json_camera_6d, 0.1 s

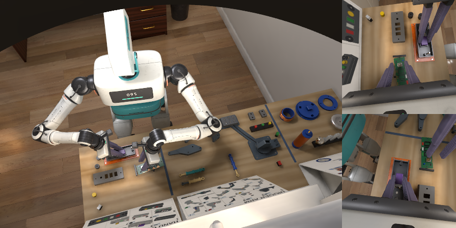R -268 199 1360, 43 36 83, 25 83 -49, 25. L -141 252 1289, -33 59 74, -32 -81 50, 38. Base. Camera 2062, -2 -51 -86
{"right": {"position": [-0.268, 0.199, 1.360], "rotation": [0.868, -0.420, -0.264, 0.253, 0.833, -0.493], "gripper": 0.025}, "left": {"position": [-0.141, 0.252, 1.289], "rotation": [-0.890, 0.073, -0.449, -0.317, -0.808, 0.497], "gripper": 0.038}, "base": [0.000, 0.000, 0.000]}

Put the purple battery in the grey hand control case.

{"right": {"position": [-0.268, 0.199, 1.360], "rotation": [0.868, -0.420, -0.264, 0.253, 0.833, -0.492], "gripper": 0.040}, "left": {"position": [-0.143, 0.263, 1.308], "rotation": [-0.890, 0.087, -0.448, -0.325, -0.810, 0.488], "gripper": 0.038}, "base": [0.000, 0.000, 0.000]}
